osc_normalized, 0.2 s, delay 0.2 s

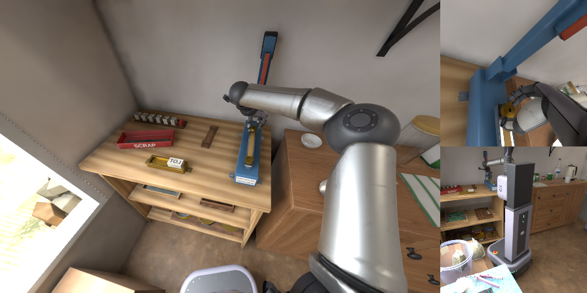R 592 -208 899, 0 0 -100, 37 -93 0, 31, tips 13 18 105, 20 61 105, 5 61 105, -8 36 47. Base. Head -7 46. Camera 131 -11 1282, 69 -8 -72, -12 -99 0

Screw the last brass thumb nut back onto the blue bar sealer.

[-0.004, 0.005, 0.005, 0.006, -0.011, 0.639, 0.21, 0.000, 0.000, 0.000, 0.000, 0.008, 0.000, 0.000, 0.010, -0.001, 0.000, -0.012, 0.026, 0.000, 0.000, 0.000, 0.000, 0.000]
